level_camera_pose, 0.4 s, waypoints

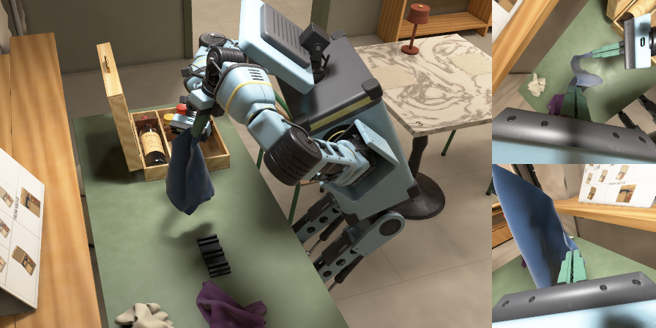R -164 944 1226, -33 31 -89, -94 -1 35, 2. L -99 808 1147, -34 94 -6, 61 27 74, 2. Base. Camera 1192, 2 62 78, 100 -3 0
R459736557467531411406499535002 L475702537466594494561527574002 B500500500

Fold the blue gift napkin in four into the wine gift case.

R461734563480546413403501523000 L477706536466594503572523565004
